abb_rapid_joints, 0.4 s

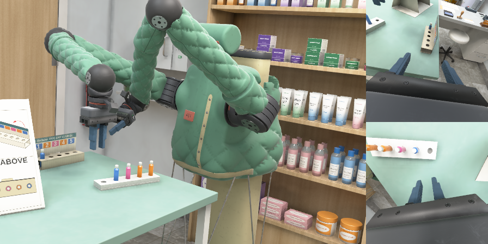R joints 114 20 -105 104 -70 79 -19, 689 82 116, 0 0 -100, 99 14 0, 25. L joints 130 -8 -113 133 67 -96 -31, 500 -156 99, 88 12 -46, 14 -99 -1, 80. Torso joints 462. Camera 1449 1197 467, -70 -69 -19, -71 70 8
T_ROB_R: MoveAbsJ [113.6,19.8,-104.7,103.8,-70.4,79.4,-18.5], vmax, fine, tool0;
T_ROB_R: g_MoveTo 24.7;
T_ROB_L: MoveAbsJ [130.5,-7.9,-112.7,132.9,66.6,-96.0,-31.4], vmax, fine, tool0;
T_ROB_L: g_MoveTo 80.2;
Set_torso [462.4];

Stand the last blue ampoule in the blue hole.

T_ROB_R: MoveAbsJ [112.1,13.4,-104.7,102.6,-71.2,76.6,-13.4], vmax, fine, tool0;
T_ROB_R: g_MoveTo 27.7;
T_ROB_L: MoveAbsJ [130.5,-8.0,-112.6,132.8,66.7,-96.0,-31.4], vmax, fine, tool0;
